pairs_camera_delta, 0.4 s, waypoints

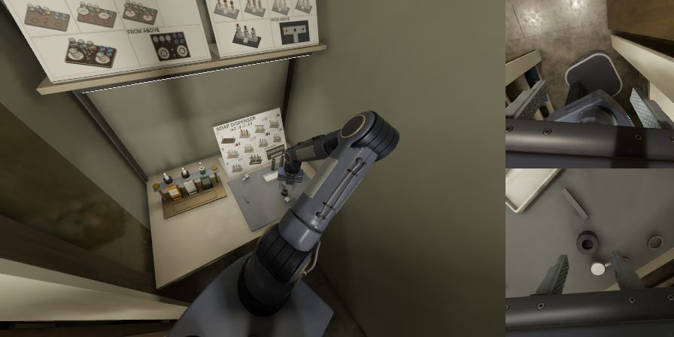R 172 92 851, 0 66 75, 99 11 -10, 56. L -411 418 148, 0 66 75, -19 -74 65, 110. Base. Head -45 48. Camera 778, 0 -66 -75

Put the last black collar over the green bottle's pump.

R: position x=-1 y=+30 z=+43 rotation rx=-0.5 ry=+0.0 rz=+0.0 | L: position x=+0 y=+0 z=+0 rotation rx=+0.0 ry=+0.1 rz=+0.0 | base forward=+0 left=+0 turn_left=+0.0
